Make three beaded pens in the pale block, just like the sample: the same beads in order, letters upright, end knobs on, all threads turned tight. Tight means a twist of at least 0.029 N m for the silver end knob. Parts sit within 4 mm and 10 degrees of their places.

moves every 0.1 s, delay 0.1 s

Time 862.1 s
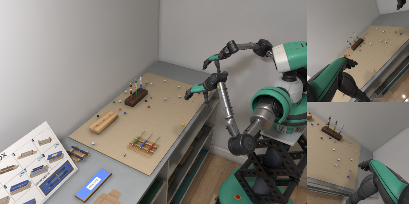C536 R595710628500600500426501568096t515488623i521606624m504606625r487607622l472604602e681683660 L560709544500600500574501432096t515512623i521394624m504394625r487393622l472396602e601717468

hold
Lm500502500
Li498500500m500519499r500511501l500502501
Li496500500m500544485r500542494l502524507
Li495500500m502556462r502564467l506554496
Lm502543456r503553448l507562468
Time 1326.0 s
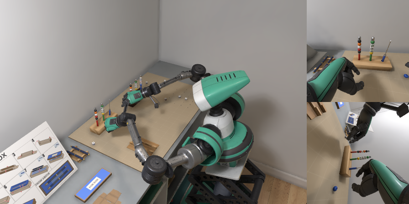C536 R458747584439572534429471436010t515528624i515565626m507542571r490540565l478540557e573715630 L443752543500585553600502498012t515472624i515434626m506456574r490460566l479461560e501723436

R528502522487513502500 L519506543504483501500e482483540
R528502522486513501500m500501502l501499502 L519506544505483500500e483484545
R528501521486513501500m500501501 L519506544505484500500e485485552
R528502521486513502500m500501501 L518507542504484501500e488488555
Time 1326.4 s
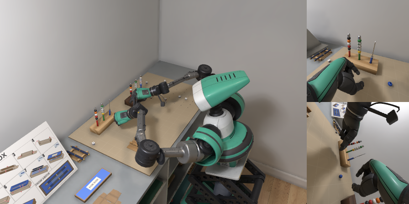C536 R470748593443577530420457458011t515528624i515565626m506542573r490540566l479539559e585720639 L451754562485581557597502523012t515472624i515434626m506456574r490460566l479461560e493716453

R528502522487513502500m500501501 L517506540504485501500e492491556
R528502522487513502500 L515504535503487500500
R528502522486514502500 L513503529503489500500
R526502522486514502500 L510503522502491500500
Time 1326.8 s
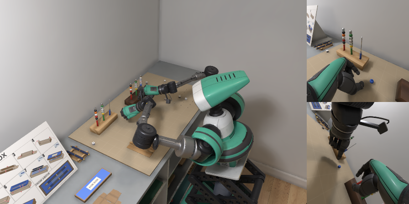C536 R483749603445580525416448484011t515528624i515565626m507543574r491540566l479539560e598726645 L458756579473578556590501543012t515472624i515434626m506456574r490460566l479461560e490712476

R523502523487513501500 L507502516502494501500
R519503525487513501500 L503501509501497501500
R516503527487513502500
R513503529486513502500e521504501
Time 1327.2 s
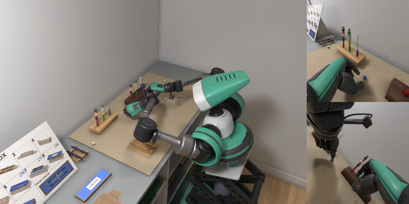C536 R493750613447583519418445513011t515528624i515565626m507543574r491540566l479539560e609730647 L460757585468576556587501550012t515472624i515434626m506456574r490460566l479461560e490712487

R511503530486513502500e519502500
R508503532487513502500e516502500
R505504534487513502500
R501504535487513502500
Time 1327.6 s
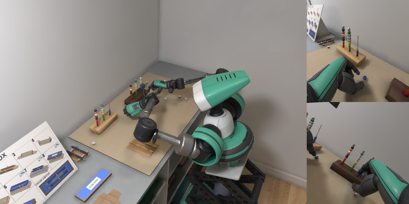C536 R497751624447584512424447536011t515528624i515565626m507543574r491540566l479539560e618732647 L460757585468576556587501550012t515472624i515434626m506456574r490460566l479461560e490712487

R499503535487513502500
R500503536487513502500
R501504536486513503500
R500504535486514503500
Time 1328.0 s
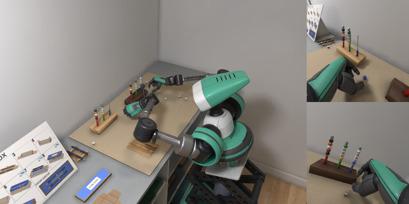C536 R497754642446584505436456563011t515528624i515565626m507543574r491540566l479539560e621734647 L460757585468576556587501549012t515472624i515434626m506456574r490460566l479461560e490712487

R499503535487514502500
R499504535487513502500
R500504535487513502500e498498500
R500504536487513503500
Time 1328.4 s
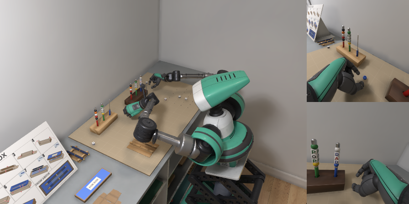C536 R496756657443582498453469583011t515528624i515565626m507543574r491540566l479539560e621735647 L460757585468577556587501549012t515472624i515434626m506456574r490460566l479461560e490712487

R500503536487513503500
R500505535487513502500
R500504533487513502500
R500503529489511502500
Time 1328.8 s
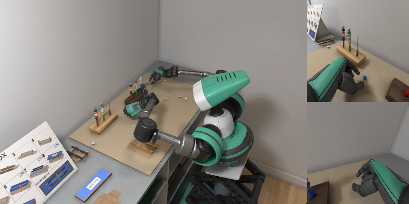C536 R496757672440579493471486595011t515528624i515565626m507543574r491540566l479539560e618734647 L460757585468577556587501549012t515472624i515434626m506456574r490460566l479461560e490712487

R501502525491509502500
R500501519493508501500
R500501514495506501500
R500500507
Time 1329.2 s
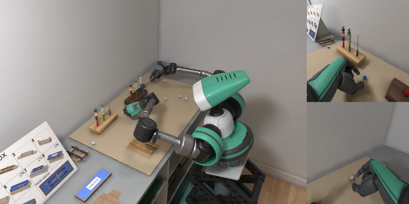C536 R496758683437577491484499599011t515528624i515565626m507543574r491540566l479539560e615735647 L460757585468576556587501549012t515472624i515434626m506456574r490460566l479461560e490712487

hold
R501499500500500500500
hold
R500500500
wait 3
R492504502 L494503505
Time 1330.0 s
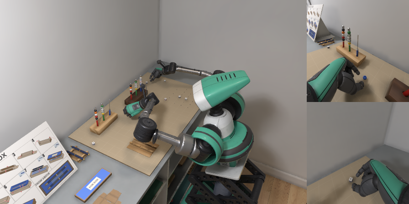C536 R496759684436577490485500599011t515528624i515565626m507543574r491540566l479539560e614735647 L460757585468577556587501549012t515472624i515434626m506456574r490460566l479461560e490712487

R484509505e482499500 L487507510
R482514505e482500499 L487512511500500499500e499505510
R486514504 L490514509
R492512501 L495511505
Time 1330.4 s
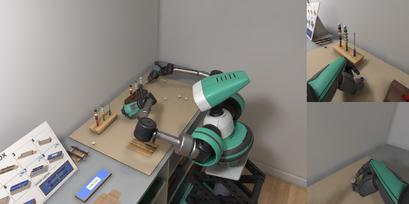C536 R490763685437577490485500599011t515528624i515565626m507543574r491540566l479539560e609735647 L456761588468577556587500549012t515472624i515434626m506456574r490460566l479461560e490714490

R497511500 L499510502
R499506500 L500505501
L500502500
hold
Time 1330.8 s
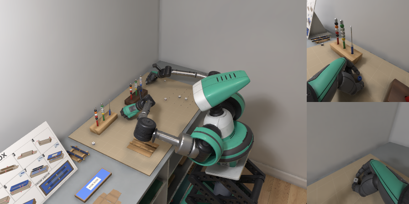C536 R488767686436576490485500599011t515528624i515565626m507543574r491540566l479539560e606737647 L454765590468577556587500549012t515472624i515434626m506456574r490460566l479461560e489716492

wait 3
L499500500t499497500i500505500
Rt499500500 Lt500495500i501507500
L499501500i501507500
Lt500496500i501507499
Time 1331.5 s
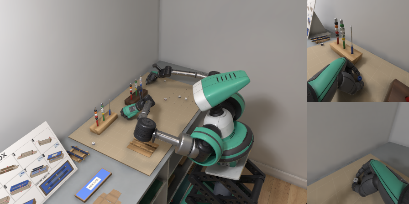C536 R488767686436576490485500599011t515528624i515565626m507543574r491540566l479539560e606737647 L454765590468577556587500550008t515470624i515438626m506456574r490460566l479461560e489716492

Lt500501500
L500499500t500496499i500505498l500500499
L500492500t500495498i500505498m500500497r500500497l500500497
L500483499500499500500
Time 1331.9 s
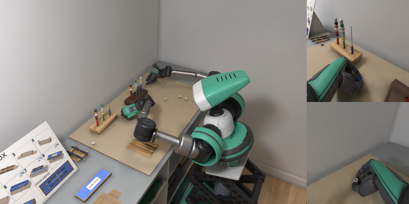C536 R488767686436576490485500599011t515528624i515565626m507543574r491540566l479539560e606737647 L454765590468577556587500550005t515469625i516442626m506456574r490460566l479461559e489716492

L498474497500497500500m500500497r500500497e504487501
Rt498500500 L496468496500494500500t501495499m500500497r500499498l500499498
L493462494500490500500r500499498
L491458492500487500500
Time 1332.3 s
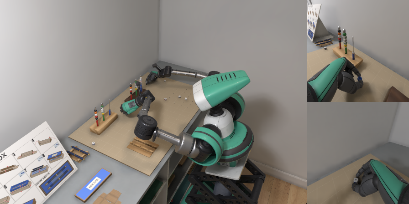C536 R488767686436576490485500599011t515528624i515565626m507543574r491540566l479539560e606736647 L453754588466577554584500554004t515468624i516442625m506456571r490460563l479460556e491711492

L490455491500485501500e510482510
L489455490499485501500e512481512
L487458487499485500500e511484512
L484463485500485500500
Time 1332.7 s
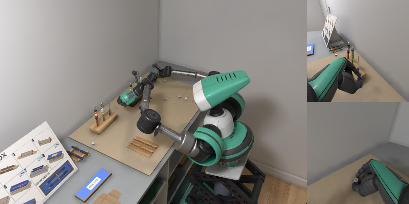C536 R488767686436576490485500599011t515529624i515565626m507543574r491540566l479539560e606737647 L448735584455577546571500570004t515468624i516442625m506456569r490459561l478459555e495704496

L483471483500486501500
L484482483500488500500
L485490485500491500500
L488495489500494501500
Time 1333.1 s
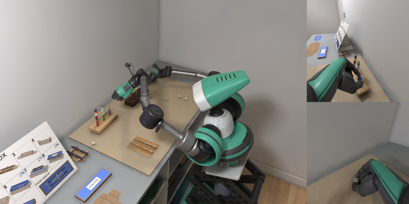C536 R488767686436576490485500599011t515528624i515565626m507543574r491540566l479539560e606737647 L441723576447577536555499583004t515468624i516442625m506456569r490459561l478459555e497701499

L493498494
hold
hold
hold
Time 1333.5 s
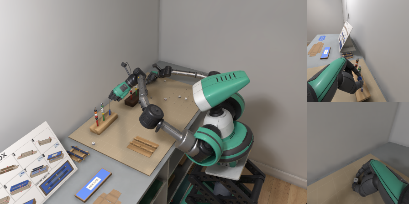C536 R488767686436576490485500599011t515528624i515565626m507543574r491540566l479539560e606737647 L438722573445576533551500586004t515468624i516442625m506456569r490459561l478459555e497701499

hold
L494505504501500500500
L488509507
L489511506501500500500
L495511503
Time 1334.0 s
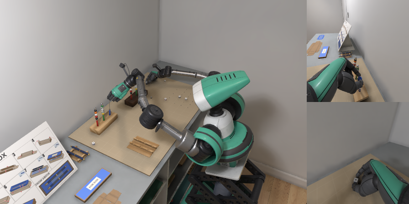C536 R488767686436576490485500599011t515529624i515565626m507543574r491540566l479539560e606737647 L435724575445576534551499586004t515468624i516442625m506456569r490459561l478459555e497702501

Rt498499499 L498511501e499501500
L499512500
L499516500
L498524500
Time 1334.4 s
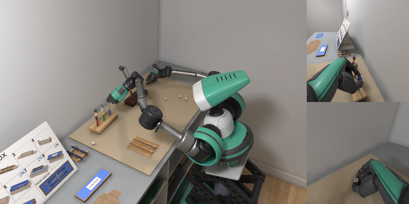C536 R488767686436576490485500599011t515528624i515565626m507543574r491540566l479539560e606737647 L434729575444576534551499586004t515468624i516442625m506456569r490459561l478459555e496704501

L498527501
Rt500502500i501496499l500500499 L499528500t502495499i501503500m500500499r500499499
Rt501507499i502490498m500500498r500501498l500500498 L499523500
Rt501513497i502486496m500500497r500500497l500500497 L499516500
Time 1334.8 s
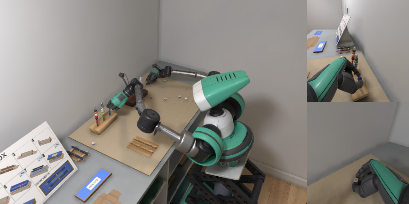C536 R488767686436576490485500599010t515528624i516563625m507543574r491540566l479539559e606737647 L433741576444576534551499586004t515468624i516442626m507456569r490459561l478459555e494709500

R500500500t500499501i499504501m500500501r500500501l500500501 L499508500
Li500505498
Rt499495502i498509502l500500502
Rt498495501i499504500
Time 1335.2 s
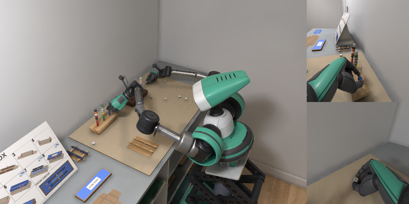C536 R488767686436577490485500599008t516530624i515564625m507543574r491540566l479539560e606737647 L432744576444576534551499586004t516467624i516442626m507456568r490459560l478459555e493711500

hold
hold
Rt499502500i500497500 L501500500500500499500t500497499i500503499
Rt499505500i500496500 Lt500499500i500501500
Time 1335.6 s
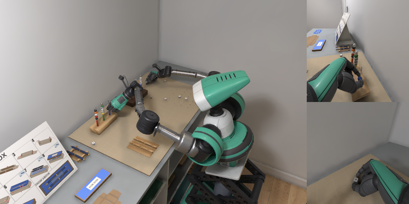C536 R488767686436576490485500599011t516529624i515566625m507543575r491540566l479539560e606737647 L432744576445576534551499586004t516467624i516442626m507456568r490458560l478459555e493711500

R500499500i500495500 Lt500501500i500499500
Rt500505500i501495500 L500499500t500501500i500499500e502497499
Rt500505500i501495500 L505493497t500502500i500498500e502492497
R500498500t500505500i501495500 L512487493t500502500i499497500
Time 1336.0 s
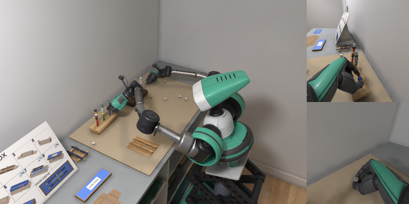C536 R488767686436577490485500599004t515533625i516561626m507543575r491540566l479539560e606737647 L433744576445576534551498586006t516469624i516441626m507456568r490458560l478459555e493710500

R499491499t500503499i500498499 L517483487500502501500t500504500i499494500m500500501r500500501l500500501
R497482498t500507498i501494498m500500498r499500498l500500498 L519485482499505500500t500502500m500501503r500500502l500500502
R491474493500497500500t500505498i500495498m500500497r500500497 L513491477497510499500m500501504
R484471488500495500500l500500497e486488497 L505498476495515499500r500500502l500500502
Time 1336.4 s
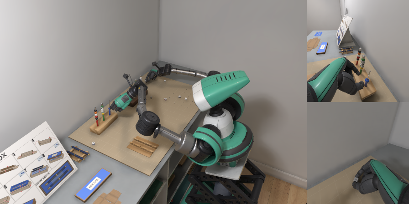C536 R487762685436577490485500599002t515534625i516560625m507543574r490540565l479539559e606736647 L440738570447576536556499583011t515472624i515436626m507456570r490459562l478460557e493706492

R476469483500493500500m500500497r500500497e479486495 L501502476494518500500m500500502r500500502
R471467480500491500500i501495499m500500497l501501498 L500502477495518500500m500500502
R469466478500490500500 L500503477495518499500r500500502l500501501
R468465478501490500500t501505499m500500498r500501498l500501499 L500503477495517499500
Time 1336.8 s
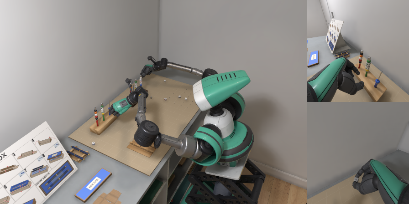C536 R478750679438577483475500597002t515534624i516560625m507544570r490540562l479539556e597731645 L441738561455579542573505568012t516472624i515435626m507457573r490459564l478460558e492706474

R468468474501489500500 L499502477495517500500r500501501
R469472470500489500500 L498502478495518500500r500501501l501501501
R470478466500489500500 L498503479495518499500
R471484462500489501500e474489484 L497503479495518499500e511510469
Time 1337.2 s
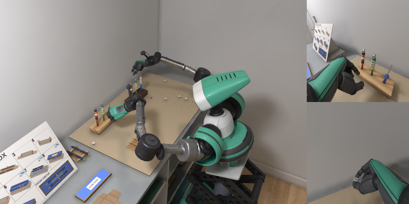C536 R462735665442577472457500590002t515534625i516559626m507544569r490541560l478540555e582726639 L441740550469583546590510543012t516472624i515435626m507457574r490460566l479461559e493710457

R472491458500490501500 L495503480495518500500
R474495456500490500500 L494503481495518500500
R475497455500490500500 L493502482495517500500
R477500455500490500500 L492504482495517500500
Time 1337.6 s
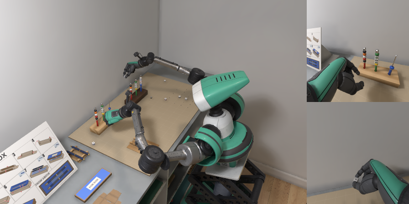C536 R450731646448577463443500582002t515534625i516559626m507544569r490541560l478540555e572723632 L439742541482587545598512516012t516472624i515435626m507457574r490460566l479461560e498716444

R477500455500490501500 L490504483495518500500
R477499454500490501500e479496479 L489505483495518500500
R479498453500490500500 L488506484495517500500
R482495452500490500500 L487506485495517500500
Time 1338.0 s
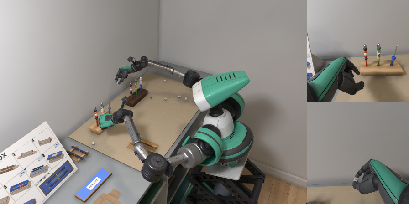C536 R440731626454577456431500573002t515534625i516559626m507544569r490541560l478540555e562722623 L434744534494591541599512489012t516472624i515435626m507457574r490460566l479461560e501720437

R486495451500490500500 L486506485495518500500
R490492451500490500500 L485506486495518500500
R494490451500490500500 L484506487495518500500
R498489453500490501500 L483507488494518501500
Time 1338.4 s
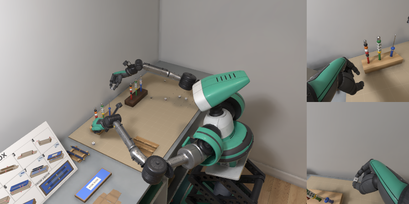C536 R435729604461577449421500561002t515534625i516559626m507544569r490541560l478540555e555721614 L428747527505594534592509462012t516472624i515435626m507457574r490460566l479461560e501723436

R500490459500491501500 L483506488494517501500
R500491466500493500500e495493488 L483506488495517500500
R500493473500495500500e495492490 L483507488495517500500
R500494481500496500500 L484507488495517500500e489497518
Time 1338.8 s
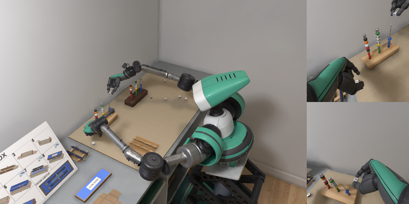C536 R435725587467577445414500551002t515534625i516559626m507544569r490541560l478540555e552719608 L421750522512596524579505439012t516472624i515435626m507457574r490460566l479461560e498723441

R500498491 L487507490495515500500
R501498497499499500500 L489504492496513501500
L491504493497510501500
L493503495498506500500
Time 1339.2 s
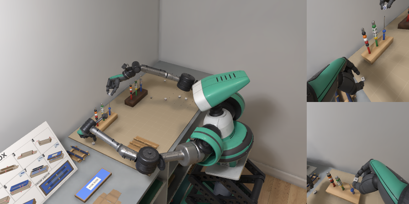C536 R435724583469577444413500549002t515534625i516559626m507544569r490541560l478540555e551718606 L416753517517598515564501423012t516472624i515435626m507457574r490460566l479461560e493722449

R500499500 L497500497499503500500
hold
hold
L500500500
hold
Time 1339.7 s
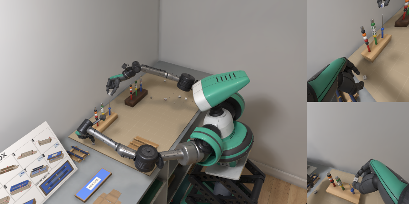C536 R435724583469576444413500549002t515534625i516559626m507544569r490541560l478540555e551718606 L414754516517598513561500420012t516472624i515435626m507457574r490460566l479461560e492722452

hold
hold
R499502491500501500500
R498505483
R498508483501501501500
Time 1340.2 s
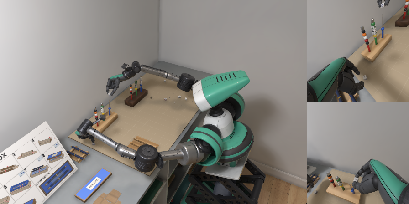C536 R435724582469576444413500549002t515534625i516559626m507544569r490541560l478540555e551718605 L414754516517598513561500420012t516472624i515435626m507457574r490460566l479461560e492722452

R499509488
R500509495500501500500
R500509499
R499512500
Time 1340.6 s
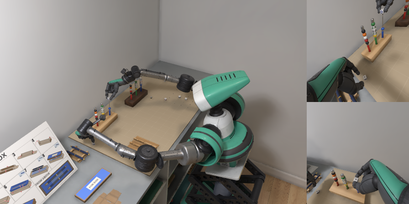C536 R434728576467577445414499550002t515534625i516559626m507544569r490541560l478540555e551720606 L414754516517598513561500420012t516472624i515435626m507457574r490460566l479461560e492723452

R499517501
R499522501
R499525501
R499521501
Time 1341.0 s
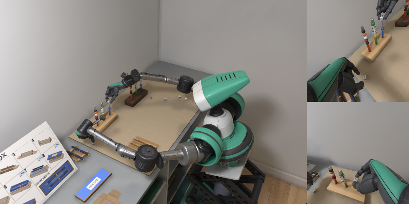C536 R433735577468577445414500550002t515534625i516559626m507544569r490541560l478540555e551723608 L414754516517598513561500420012t516472624i515435626m507457574r490460566l479461560e492723452

R499515501
R500508500
hold
Rt502505499
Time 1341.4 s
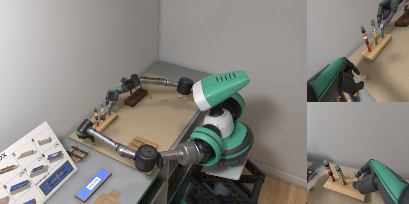C536 R433743577468577445414500550002t515534625i516559626m507544569r490541560l478540555e551727609 L414754516517598513561500420012t516472624i515435626m507457574r490460566l479461560e492723452

hold
hold
Re502493501
R500499499e504485501
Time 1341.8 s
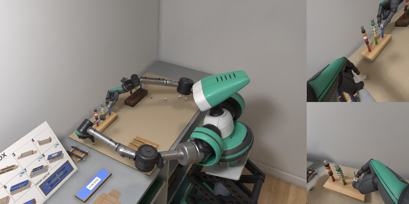C536 R433743577468577445414500550002t517534625i516559626m507544569r490541560l478540555e551727610 L414754516517598513561500420012t516472624i515435626m507457574r490460566l479461560e492722452

Re504481500
Re505481499
Re503481497
Re503482496
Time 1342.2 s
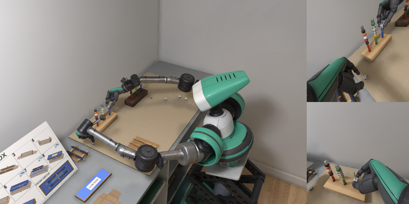C536 R433743577467577445414500550002t517534625i516559626m507544569r490541560l478540555e553720609 L414754516517598513561500420012t516472624i515435626m507457574r490460566l479461560e492723452

Re503481494
Re502482493
Re502485494
Rt499505498
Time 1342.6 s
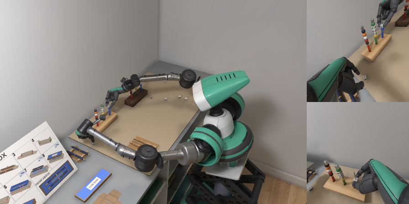C536 R433743577467577445414500550002t517534625i516559626m507544569r490541560l478540555e554712607 L414754516517598513561500420012t516472624i515435626m507457574r490460566l479461560e492723452

R500498500
hold
hold
hold
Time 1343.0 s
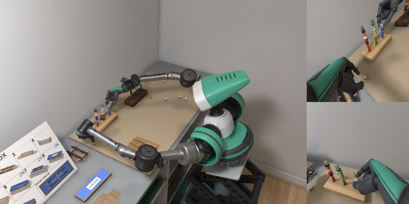C536 R433743577467577445414500550002t516534624i516559626m507544569r490541560l478540555e554710606 L414754516517598513561500420012t516472624i515435626m507457574r490460566l479461560e492722452

Rt500503499i500496499
R501499500499500501500t500501500i500499500
Rt500499500i500501500
R501499501500500500500t500499500i500502500
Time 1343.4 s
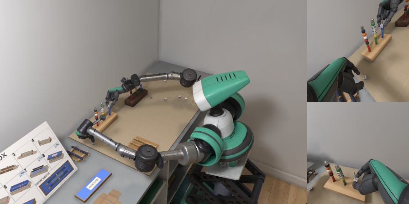C536 R433743577467576444414500550003t515534624i516560626m507544569r490541560l478540555e554710606 L414754516517598513561500420012t516472624i515435626m507457574r490460566l479461560e492722452

R504493506t500498500i500502500
R508486512t500497500i500503500
R516484518500499500500t500496500i499505500m500500501r500500501l500500501e515489516 L501499500
R525486520500497500500i499504500m500500502r500500502l500500502e523487524
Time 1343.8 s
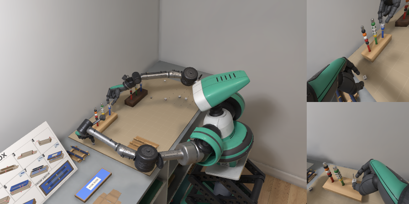C536 R435739580467576444414500550007t515531624i516562626m507544569r490541560l478540555e556709609 L414754516517598513561500420012t516472624i515435626m507457574r490460566l479461560e492722452

R537496515500492500500r500499503e531491534
R548506508500488500500m500500502r500499503l500500502
R553509506500487499500m499500502r500500502
R553509508501486499500m499500502r500500502
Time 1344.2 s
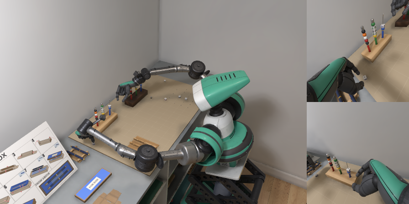C536 R450738586472576441409499542011t515529624i515566626m507544571r490540563l478540557e569705622 L414754516517598513561500420012t516472624i515435626m507457574r490460566l479461560e492722452

R551508513500486499500i500499499m500500502r500500502
R550506518500486499500m500500502l501499502e538518529
R549503523500486499500m500500502e538517524
R548502526500485499500l500499501
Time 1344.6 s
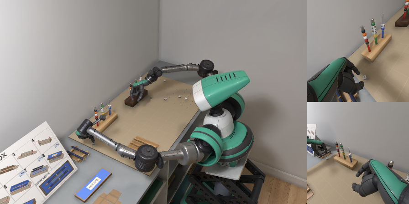C536 R475741592486577438402499521010t515529624i515565625m506543573r490540566l479540559e587710637 L414754516517598513561500420012t516472624i515435626m507457574r490460566l479461560e492722452

R546501529500485499500
R545501530500486499500
R544503532500486499500l501500500e529514510
R542506534500486499500
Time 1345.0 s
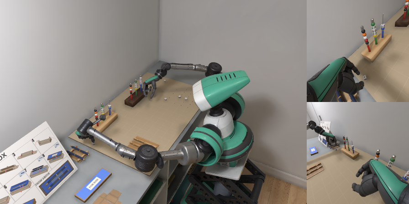C536 R496742605499577436400499501010t515529624i515565625m506543574r490540566l478539560e602719644 L414754516517598513561500420012t516472624i515435626m507457574r490460566l479461560e492722452

R537511537499485499500
R533515539500485499500
R528521540500486499500e504511502
R523524540500487500500e499508501
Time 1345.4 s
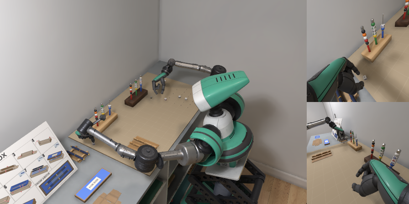C536 R512747621512577437402500481010t515529624i515565625m506543574r490540566l479539560e611725647 L414754516517598513561500420012t516472624i515435626m507457574r490460566l479461560e492723452

R518523536500488500500
R515521531500490499500
R511515523500492499500
R508510516500494499500
